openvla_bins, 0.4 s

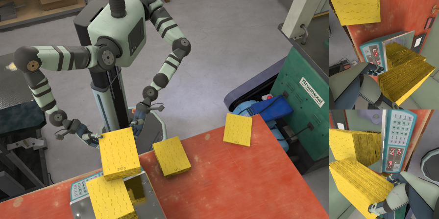R -254 132 1193, 95 15 -27, 11 64 76, 61, tips 13 3 105, 17 77 106, 3 76 106, -10 76 103. L -141 107 1216, -46 58 -67, 10 -72 -69, 81, tips 12 19 99, 18 -91 104, 3 -94 103, -11 -94 99. Camera 1352, 0 -56 -83

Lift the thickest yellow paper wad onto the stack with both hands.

128 128 128 128 128 128 147 128 128 128 128 128 128 128 128 128 128 128 128 128 128 128 128 128 128 255 130 124 130 128 126 127 128 128 128 128 127 128
